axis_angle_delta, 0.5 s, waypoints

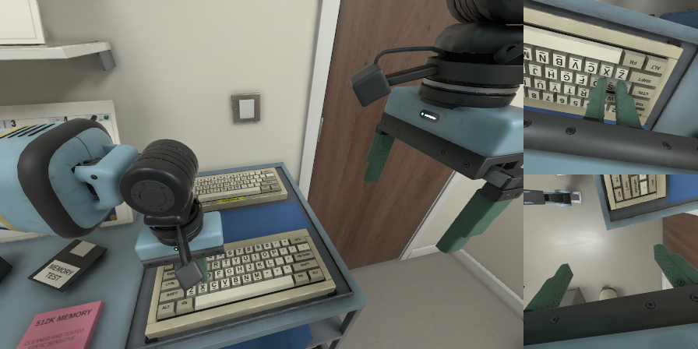R 389 -175 231, -1 0 -100, 97 22 -1, 110. L 397 115 53, 0 0 -100, -23 97 0, 14. Camera 199 0 402, 82 0 -57, 0 -100 0

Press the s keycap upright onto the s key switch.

right position: 0.0 0.0 0.0
left position: 0.0 0.0 -0.4; rotation: -0.44 -0.86 0.25 0.1; gripper: 0.0
